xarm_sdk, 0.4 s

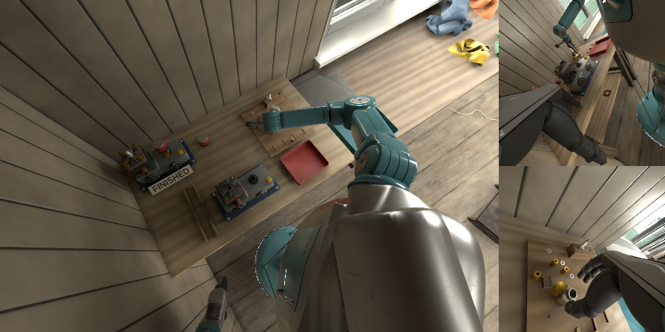R 374 -501 86, 0 -1 -100, 14 -99 0, 50, tips 15 14 124, 22 79 125, 4 80 125. L 280 183 173, 0 0 -100, -34 94 0, 64, tips 15 7 124, 15 -100 125, 7 -44 75. Base. Camera 234 21 993, 16 -31 -94, -92 -38 -3
right.set_servo_cartesian([374.1, -501.2, 86.1, 179.7, 0.1, 7.8])
right.set_gripper_position(440)
right.move_thumb(15.1, 14.4, 124.4)
right.move_index(21.5, 78.8, 125.4)
right.move_middle(4.1, 79.6, 125.2)
left.set_servo_cartesian([280.2, 182.6, 173.2, 180.0, 0.0, -159.9])
left.set_gripper_position(569)
left.move_thumb(15.4, 7.3, 124.2)
left.move_index(14.8, -100.3, 124.9)
left.move_middle(6.6, -43.6, 74.5)
base.move(0.0, 0.0, 0.0)

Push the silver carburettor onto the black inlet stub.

right.set_servo_cartesian([372.4, -501.6, 61.5, 180.1, -0.2, 7.8])
right.set_gripper_position(445)
right.move_thumb(15.2, 14.1, 124.4)
right.move_index(21.6, 79.0, 125.5)
right.move_middle(4.1, 79.8, 125.3)
left.set_gripper_position(572)
left.move_thumb(15.4, 7.1, 124.3)
left.move_index(14.8, -101.0, 124.7)
left.move_middle(6.6, -43.6, 74.7)
